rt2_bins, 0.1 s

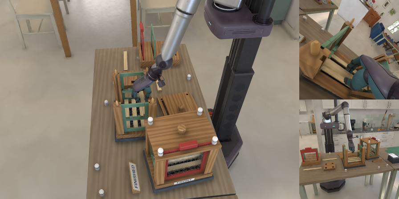R 500 290 972, -6 -1 -100, 100 1 -6, 16, tips 14 31 124, 24 61 125, 7 62 125, -10 43 56, -22 42 51. Base. Camera 555 1204 1915, -7 -69 -72, -100 10 0

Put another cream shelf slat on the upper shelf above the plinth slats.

0 127 127 128 127 132 128 254 128 128 128 128 128 128 128 128 128 128 128 128 128 128 128 128 128 128
